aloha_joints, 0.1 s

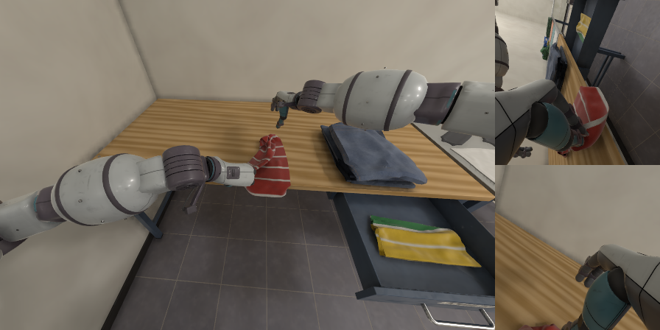R joints -53 143 74 89 43 -34 73, 954 -68 941, 31 21 -93, 91 20 35, 80, tips 22 8 153, 30 109 155, 6 109 155. L joints 80 54 -62 136 39 -57 -19, 619 67 882, 67 7 -74, -10 100 0, 0, tips 19 -52 154, 29 -65 155, 5 -64 155. Torso joints 374. Base. Head 5 45. Camera 236 7 1326, 70 6 -71, 9 -100 0
[1.401, 0.939, -1.079, 2.377, 0.676, -0.986, -0.323, 0.00, 0.019, -0.052, 0.154, 0.029, -0.065, 0.155, 0.005, -0.064, 0.155, -0.933, 2.500, 1.286, 1.554, 0.742, -0.598, 1.277, 0.67, 0.022, 0.008, 0.153, 0.030, 0.109, 0.155, 0.006, 0.109, 0.155, 0.374, 0.000, 0.000, 0.000, 0.087, 0.785]

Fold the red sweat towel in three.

[1.401, 0.939, -1.079, 2.377, 0.675, -0.987, -0.323, 0.00, 0.025, -0.084, 0.140, 0.029, -0.043, 0.146, 0.006, -0.054, 0.150, -0.929, 2.503, 1.288, 1.560, 0.727, -0.632, 1.295, 0.68, 0.022, 0.008, 0.153, 0.030, 0.109, 0.155, 0.006, 0.109, 0.155, 0.374, 0.000, 0.000, 0.000, 0.088, 0.785]
